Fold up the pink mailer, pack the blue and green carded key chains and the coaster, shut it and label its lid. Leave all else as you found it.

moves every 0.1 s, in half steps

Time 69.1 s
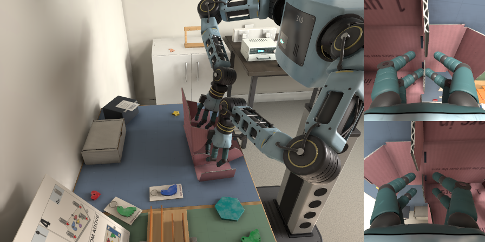C536 R515661463464593495513500401032t518475631i519524631m481525631r481475631e526569528 L521669415475597497513500401034t518525630i519475631m481493626r481507626e565605348

R516446504504496476500 L505514501497496511500
R520450506506498471500 L503516501497498511500
R525456506505500466500 L502516499497500511500
R529470506505500462500e500470504 L500516500499500510500
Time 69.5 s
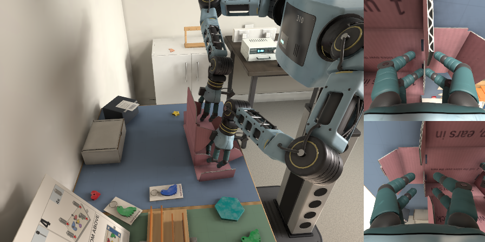C536 R518654464479598497514500401033t518475631i519525631m481525631r481475631e527562531 L521670416469595496514500401034t518525630i519475631m481493626r481507626e567606348

R535490507506500459500 L502516499
R537504508506500456500 L501516497
R537514508506500456500 L501518497499500503500
R526524505504500467500 L501520497
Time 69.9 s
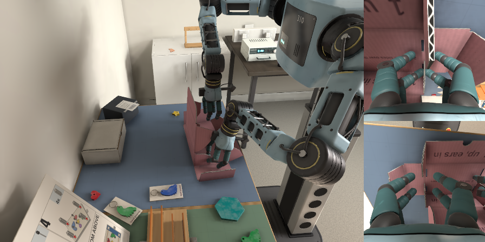C536 R525654465503600501514500401033t518475631i519525631m481525631r481475631e527561531 L521671416465594496514501401034t518525630i519475631m481494625r481507626e567606348

R515534502
R504538500
R502538499
R500526500
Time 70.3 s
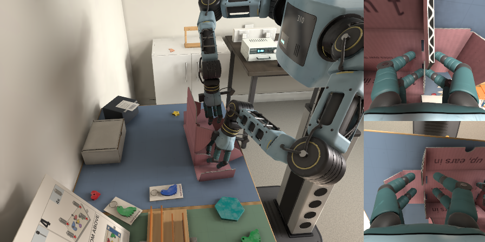C536 R526660465508600501514500401033t518475631i519525631m481525631r481475631e526565530 L521671416465594496514501401034t518525630i519475631m481494625r481507626e568606348

hold
hold
hold
hold
Rt500511502i500494502
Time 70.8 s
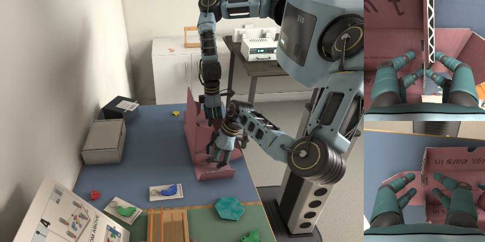C536 R526661465508600501514500401033t518475631i519525631m481525631r481475631e526566529 L521671416465594496514501401034t518525630i519475631m481494625r481507626e568606348

Rt500513501i500488497
Rt500514500i500487497
Rt500512498i500486496
Ri500489497
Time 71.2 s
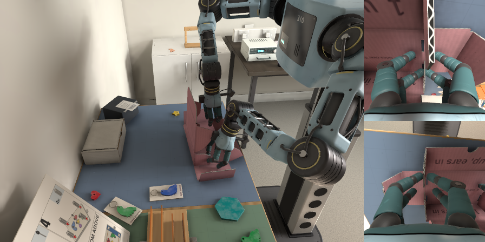C536 R526661465508600501514500401002t518492631i519510628m481525631r481475631e526566530 L521671416465594496514501401034t518525630i519475631m481494625r481507626e567606348

Ri500489497
Rt501503499i500489496
Rt501505498i500489495
Rt501507496
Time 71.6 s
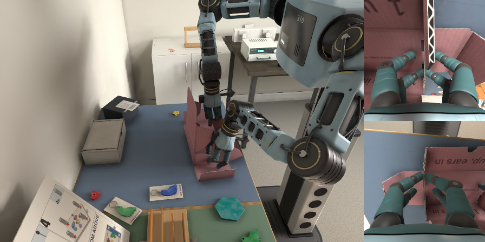C536 R526661465508600501514500401000t519492631i519507628m481525631r481475631e526566530 L521671416465594496514501401034t518525630i519475631m481494625r481507626e568606348

Rt500509495i500490495
Rt500511493
Rt500512493
hold
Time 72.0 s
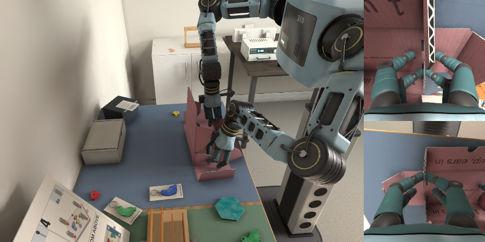C536 R526661465508600501514500401000t519494629i519508628m481525631r481475631e526566529 L521671416465594496514501401034t518525630i519475631m481494625r481507626e568606348

hold
R490500499 L498520501
R480500498501500502500 L497520502
R469500495499500505500
R465502493498500513500
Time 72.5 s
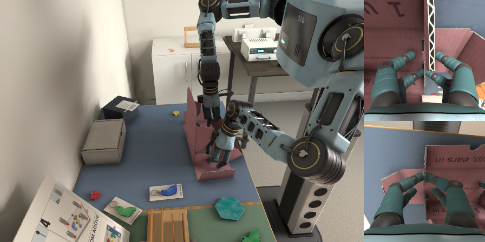C536 R524661465507600501514500401000t519494629i519508628m481525631r481475631e526566529 L521671416465594496514501401034t518526630i519476631m481494625r481508626e567607348

R464506491496502521500 L497518502
R464510491497502530500e495494489 L498516501
R467512492496500535500 L498512501500500496500
R471516494495500538500 L497506499500500493500
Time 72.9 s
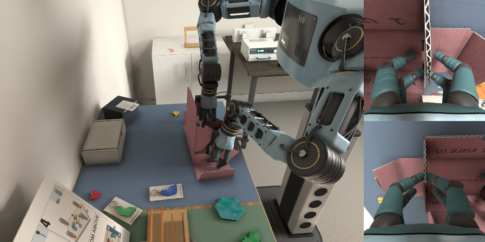C536 R518662464493600500514501401000t519495629i519509628m481525631r481475631e526566528 L521671416465594495514500401034t518526630i519476631m481494625r481508626e567607348

R475518497495500538500 L496500500500500488500
R480520498494500536500 L496494500501500486500
R485522498494500536500 L496488500502500480500
R489524497495500534500 L497484499504502479500
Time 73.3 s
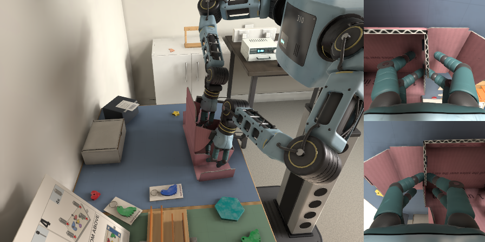C536 R514664463474596497514500401000t519495628i519509628m481525631r481475631e526568527 L521670416472596496514500401034t518526631i519475631m481494625r481508626e566606349

R495518499496500524500e505530501 L500486500501502483500
Re506524506 L502492499501500490500
hold
hold
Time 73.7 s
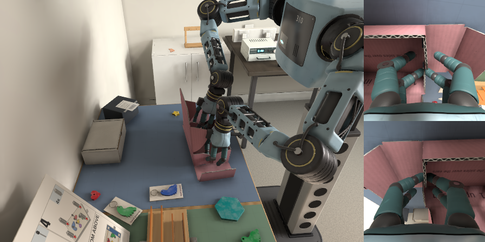C536 R513666463464593495514500401000t519496628i519509629m481525631r481475631e526571528 L521668416479598497514500401034t518526631i519475631m481494626r481508626e564605349

R503504501
hold
Lt500488501i500506501
Li500514496
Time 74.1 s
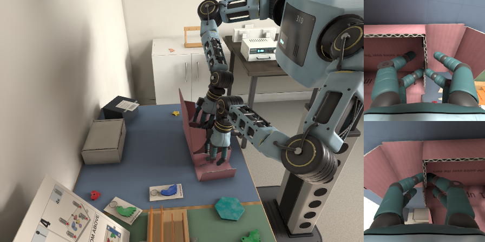C536 R513666463464593495514500401000t519496628i519509629m481525631r481475631e526571528 L521668416479598497514500401031t518523631i519476632m481494626r481508626e564605349

Lt500487500i500514496
Lt500488498i500514495
Li500511496
Li500510497
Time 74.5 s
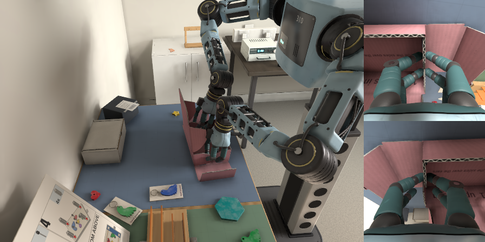C536 R513666463464593495514500401000t519496628i519509629m481525631r481475631e527571528 L521668416479598497514500401000t518508630i519491627m481494626r481508626e564605349

Lt500496499i500510497
hold
hold
hold
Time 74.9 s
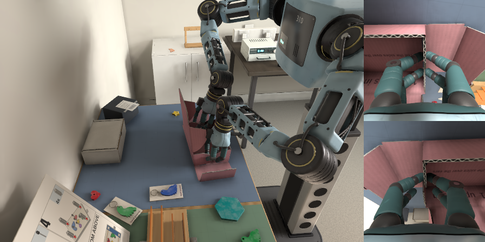C536 R513666463464593495514500401000t519496628i519509629m481525631r481475631e527571528 L521668416479598497514500401000t518508631i519494628m481494626r481508626e564605349

Rt500500501i500494497 L503508501500500507500i500500501m500497503r500503503
Rt501500500i500500499 L504516500498500515500t500490495i500508497m500505500r500495500
Rt500498500i500502500m500502500r500498500 L504524500496498521500t500486492i500516492m500512495r500487495
R504494500t500497499i500504500m500505500r500495500 L506526499497498523500t500487493i500517491m500514493r500486493
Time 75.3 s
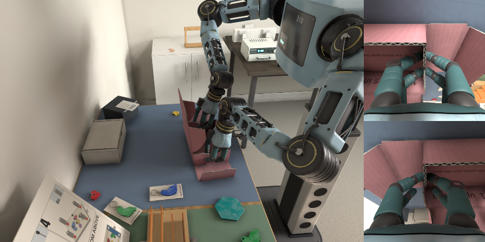C536 R513667463464593495514500401001t519494629i519511629m481525631r481475631e527572528 L521669416473596496515500401000t518506630i519493629m481493627r481508628e565606349

R514450501501496502500t499487501i500509501m500506500r500494500 L506524499498498515500t500489494
R523402500501492502500t499485502i500510502m500501500r500499500 Lt501489495m500512494
R526372496506476499500m500496500r500504500e501414525 Lt501488494i500515492r500488494
R522368489512460493500t500494501i500505501m500494500r500506500
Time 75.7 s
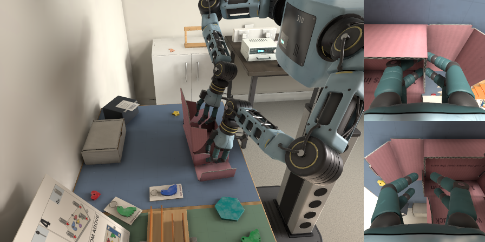C536 R516655463464593494518501402024t518480630i519520630m481528631r481472631e527565531 L521670416466594495515500401000t518506629i519493628m481494627r481507627e567606348

R510374482517442490500
R505382478522430486500
R502386476523422484500i500501501
R499390475525420483500t500499500
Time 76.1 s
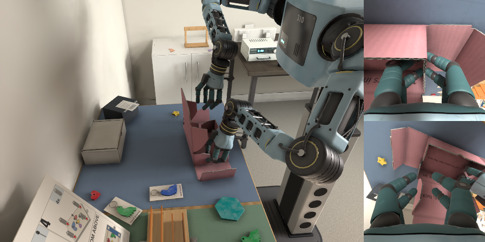C536 R517636460472596493551508414028t519478631i519522631m481524631r481476631e528549532 L521670416466594495515500401000t518506629i519493628m481494627r481507627e567606348

R494392471525418483500i500501500
R489398467523418484500
R479410461521418485500
R470422458518418484500
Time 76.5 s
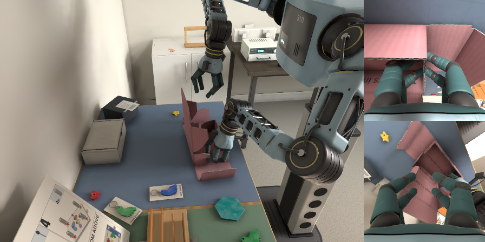C536 R516619455483598495584512446030t519477631i519523631m481524631r481477631e529540529 L521670416466594495515500401000t518506629i519493628m481494627r481507627e567606348

R454438451516418483500
R441452445512416486500e482502440
R431462441510416485500e480510428
R430470442509420488500e481514427
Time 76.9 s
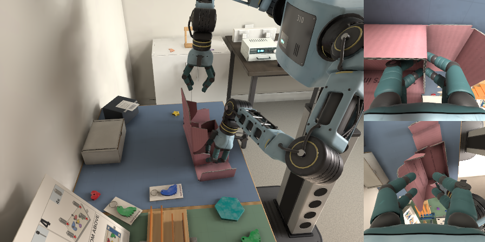C536 R507611447494600498599506490030t519477631i519523631m481524631r481477631e526539521 L521670416466594495515500401000t518506629i519493628m481494627r481507627e567606348

R448478457505442490500e486512443
R471488476502466496500
hold
hold
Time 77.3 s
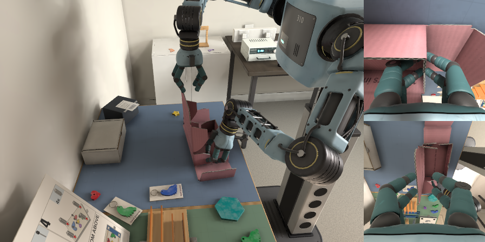C536 R501608441499600500599501516030t519477631i519523631m481524631r481477631e525541513 L521670416466594495515500401000t518506629i519493628m481494627r481507627e567606349

hold
hold
R480508498502500492500
R467514496503500482500
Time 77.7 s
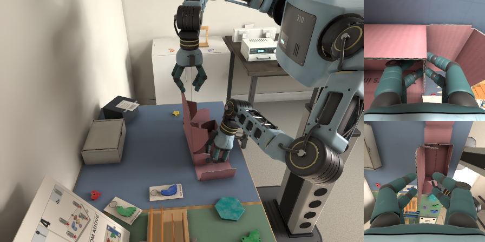C536 R500608441499600500599501516030t519477631i519523631m481524631r481477631e524541513 L521670416466594495515500401000t518506629i519493628m481494627r481507627e567606348

R467528496
R482536497
R496544500
R503542501
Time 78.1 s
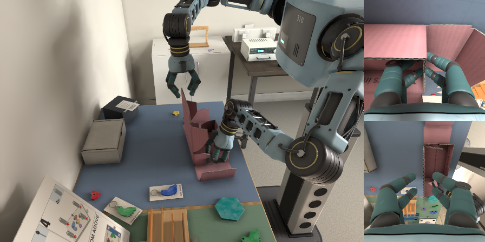C536 R496613441507600501598493516030t519477631i519523631m481524631r481477631e523546509 L521670416466594495515500401000t518506629i519493628m481494627r481507627e567606348

R504532502500500500500
hold
hold
hold
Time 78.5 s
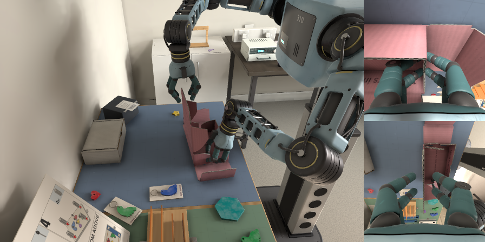C536 R497617441507600501598493516030t519477631i519523631m481524631r481477631e523548509 L521670416466594495515500401000t518506629i519493628m481494627r481507627e567606348

hold
Rt500504500i500496500m500495500r500505500
R502502499
R502506499t500504500i500496500m500495500r500505500
R502510499t500504500i500496500m500495500r500505500
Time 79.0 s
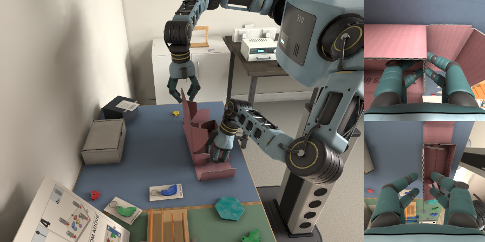C536 R497617441507600501598493516022t519481631i519519631m481519631r481482631e523548509 L521670416466594495515500401000t518506629i519493628m481494627r481507627e567606348

R501510502t500504500i500496500m500495500r500505500
Rt500504500i500496500m500495500r500505500
Rt500504500i500496500m500495500r500505500
R500500500t500504500i500496500m500495500r500505500
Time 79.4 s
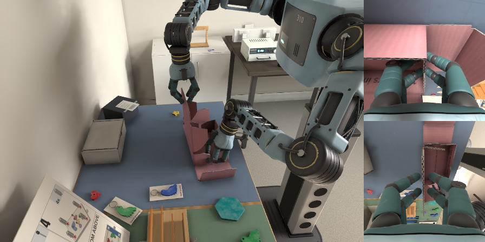C536 R497619441507600501598493516013t519486631i519515631m481513631r481487631e522549509 L521670416466594495515500401000t518506629i519493628m481494627r481507627e567606348

Rt500504500i500496500m500495500r500505500
Rt500504500i500496500m500495500r500505500
Rt500504500i500496500m500495500r500505500
Rt500504500i500496500m500495500r500505500
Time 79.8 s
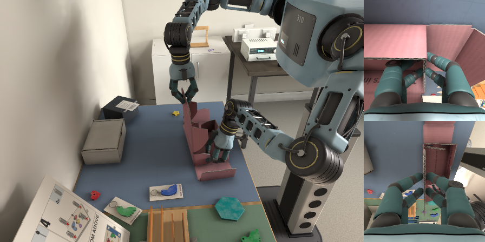C536 R497619441507600501598493516003t519491631i519510631m481508631r481492632e522549509 L521670416466594495515500401000t518506629i519493628m481494627r481507627e567606348

Rt500504501i500501501m500499500r500500499
Rt500504500i500502500m500500499r500500499
Rt500507496i500487494m500485492r500515492
Rt500515491i500474485m500471483r500528484
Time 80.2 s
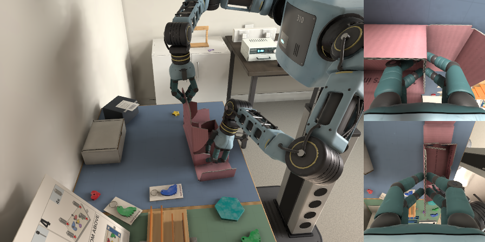C536 R497619441507600501598493516000t519494630i519508630m481508631r481494630e522549509 L521670416466594495515500401000t518506629i519493628m481494627r481507627e567606348

R500500500499502503500t500521485i500466476m500462472r500535475
R496500500498502508500t500521487i500468478m500464474
R494502501496502528500t500520487e506476517
R497508502494500555500m500465475r500533476
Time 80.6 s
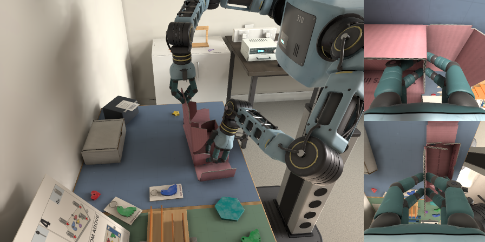C536 R496619441499600500599501515000t519494629i519507630m481507631r481495630e523548510 L521670416466594495515500401000t518506629i519493628m481494627r481507627e567606348

R496516500490500579500
R488530500486500593500
R473550498485500598500i500470480
R460576496484498601500i500470479r500535475
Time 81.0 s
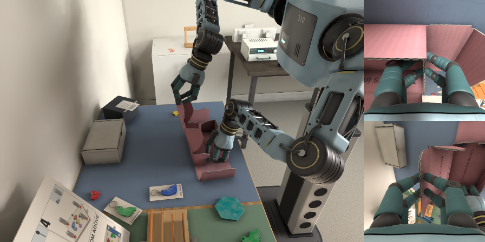C536 R492622440450587493586550513000t519492630i519504628m481505630r481493631e524541513 L521670416466594495515501401000t518506629i519493628m481494627r481507627e567606349

R449600493485498594500
R448614492485498584500e481616441
R447616490489498556500e487642463 Le501502502
R453616491496498521500e497632488
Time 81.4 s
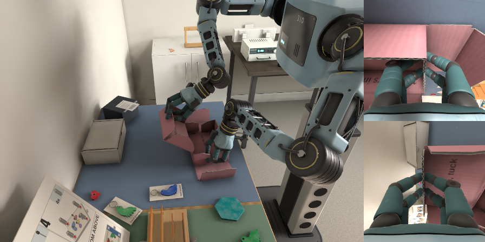C536 R482638439420558487557581509000t519493630i519505629m481505630r481493631e522555505 L521670416466594495515500401000t518506629i519493628m481494627r481507627e567607348

R458618493504500484500
R466620495510500454500
R479602496508500448500
R492564498505500462500
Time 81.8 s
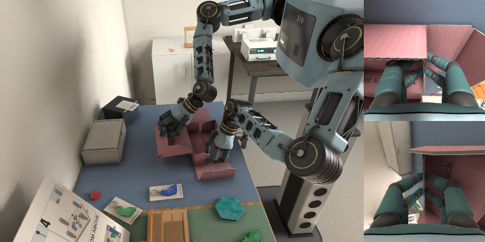C536 R476656438432573489572568511000t519493630i519505629m481505630r481493631e522568504 L521670416466594495515500401000t518506629i519493628m481494627r481507627e567606348

hold
hold
hold
R504504500
R503500498t500516491i500476484m500473482r500528482
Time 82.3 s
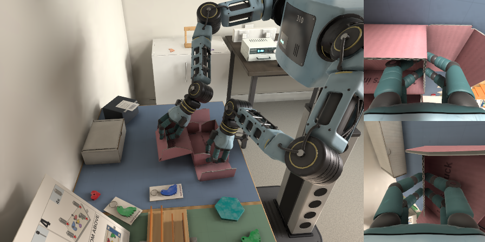C536 R476658438436576490575565512000t519493630i519505629m481505630r481493631e522569503 L521670416466594495515500401000t518506629i519493628m481494627r481507627e567606348

R500480500502500492500t500506498i500491496m500490496r500510496
R497456499504500484500t500499500i500501500m500501500r500499500
R495436499505500478500t500497500i500503500m500503500r500497500
R495424499504500476500t500495500i500505500m500505500r500496500
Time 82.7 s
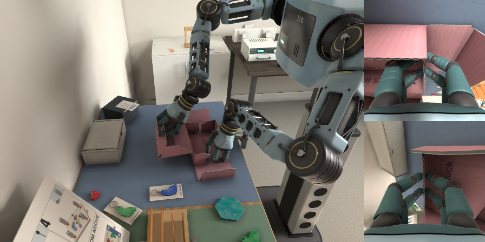C536 R476653438441580491579559512001t519490630i519508630m481507631r481490631e522565504 L521670416466594495515500401000t518506629i519493628m481494627r481507627e567606348

R506400506504500472500t500491500i500510500m500511499r500491499
R520376518505500469500t500491500i500509501m500509500r500491499e502416538
R531364540503502466500r500492499e510410562
R535372558501506464500t500499501r500497500
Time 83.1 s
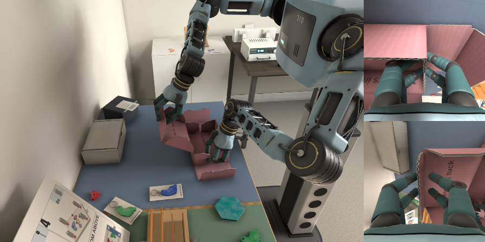C536 R478635440455589493588546513019t519481630i519516630m481517631r481481631e522553510 L521670416466594495515500401000t518506629i519493628m481494627r481507627e567606348

R540410577492522460500r500501500
R543450591483538457500t500502500
R549488599474554453500t500501500
R552508604468564452500
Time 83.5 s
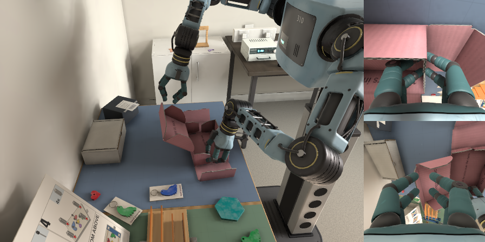C536 R485624453474596491597526496019t519482631i519517631m481517631r481482631e526547526 L521670416466594495515501401000t518506629i519493628m481494627r481507627e567606348

R555518605467568450500e547524616
R555522605467570450500
R554526600469572453500
R552532593473574456500
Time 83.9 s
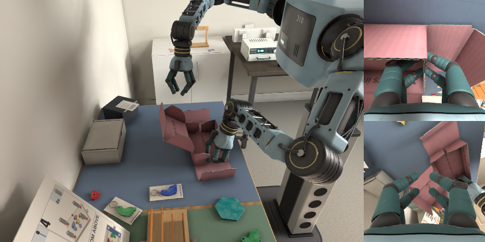C536 R494627469494597478591496458019t519482631i519517631m481517631r481482631e534552544 L521670416466594495515500401000t518506629i519493628m481494627r481507627e567606348

R553542583482578459500
R550550570490580464500
R547558558500582469500e538518540
R544564546508584474500e522512521
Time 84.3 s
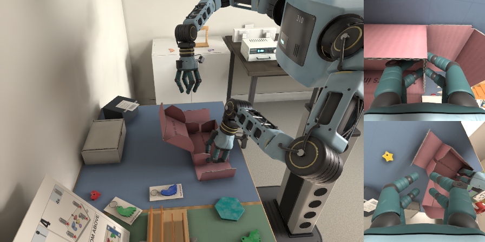C536 R502634481503596471561475425019t519482631i519517631m481517631r481482631e543556555 L521670416466594495515500401000t518506629i519493628m481494627r481507627e567606348

R540572534513582476500
R536578525515574479500
R528586511511554484500
R520590497508534490500
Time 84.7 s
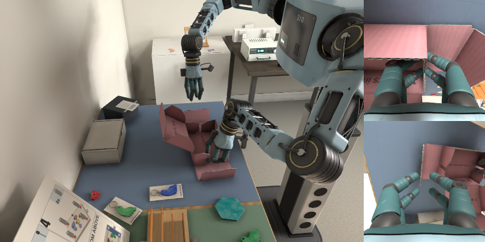C536 R508646486503597476522476406019t519482631i519517631m481517631r481482631e544559556 L521670416466594495515500401000t518506629i519493628m481494627r481507627e567606348

R512568493
hold
hold
hold
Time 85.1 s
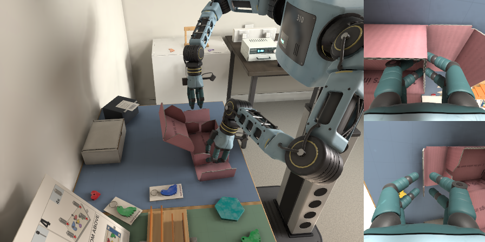C536 R509655485504597478515477404019t519482631i519517631m481517631r481482631e541563554 L521670416466594495515500401000t518506629i519493628m481494627r481507627e567606348

hold
R501512495505500501500
R504524491511502503500
R506538487e472506470
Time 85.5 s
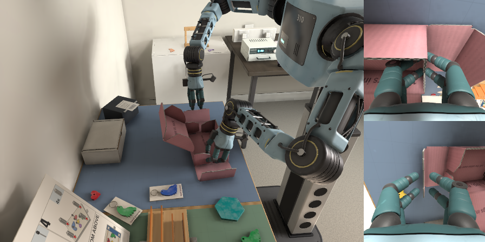C536 R509656485503598480515479403019t519482631i519517631m481517631r481482631e540563553 L521670416466594495515500401000t518506629i519493628m481494627r481507627e567606348

R504546488504502500500e476512472
R503560489486500497500e493530488
R504570491466500495500
R503558493449500493500
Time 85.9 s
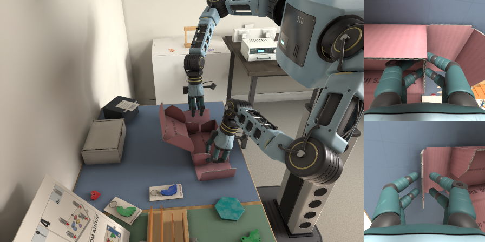C536 R510665483505597476514475404019t519482631i519517631m481517631r481482631e538567550 L521670416466594495515500401000t518506629i519493628m481494627r481507627e567607348

R502538496439500493500
R499520498434500491500
R499512498435502493500
R497506495443502495500
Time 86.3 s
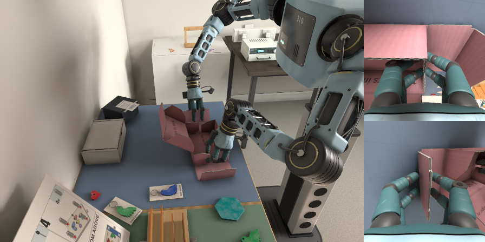C536 R511670481510583445512444418019t519482631i519517631m481517631r481482631e546577555 L521670416466594495515500401000t518506629i519493628m481494627r481507627e567607348

R499500491458502497500
R500492488478502499500
R502484487498500501500
R503476486515500502500
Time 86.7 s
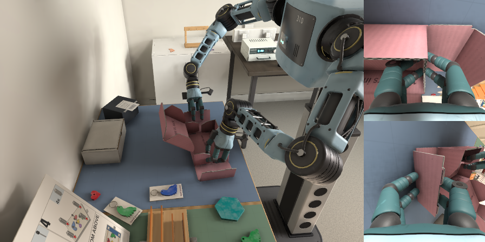C536 R510669480510573432511431428020t519481631i519517631m481517631r481481631e550582557 L521670416466594495515500401000t518506629i519493628m481494627r481507627e567607348

R503468482525500503500e475450497
R503460475534500505500t500502499r500502500e467440492
R505454466539500507500e454434479
R506452456544500506500r500503500e442430463
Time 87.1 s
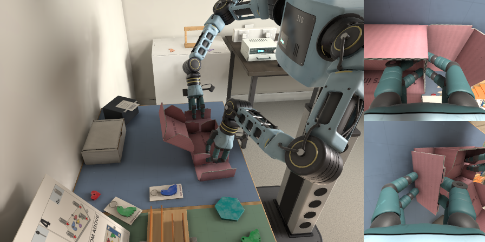C536 R511664478509583445512444418021t519480631i519517631m481517631r481480631e545574556 L521670416466594495515500401000t518506629i519493628m481494627r481507627e567606348

R508452448549500508500t500504499i500497499m500497499r500505499e436434448
R509456438552500508500t500507498i500492498m500492497r500510497e427440427
R510462435550500509500e428450413
R507476449536500506500i500495498m500494498e444466424
